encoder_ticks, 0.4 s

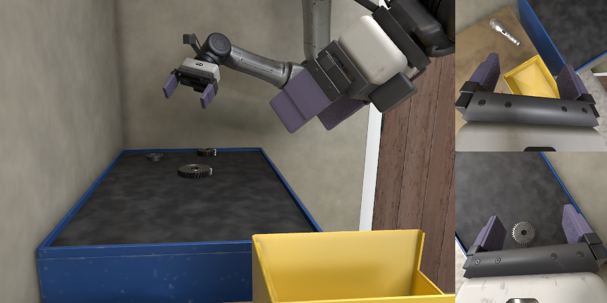R joints -16 3 17 123 41 -69 123, 393 -280 207, 68 36 -64, 60 -77 21, 94. L joints 9 21 7 98 63 -84 113, 511 293 238, 38 -64 -67, -90 -41 -12, 94. Torso joints 715. Base. Camera 796 595 290, -50 -83 -23, -86 51 0
1863,2086,2242,3447,2509,1259,3446,94,2155,2289,2123,3158,2761,1093,3334,94,715,0,0,2048

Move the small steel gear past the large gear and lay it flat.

1863,2086,2243,3447,2510,1259,3446,94,2156,2289,2123,3157,2760,1093,3334,94,715,10,-5,2068
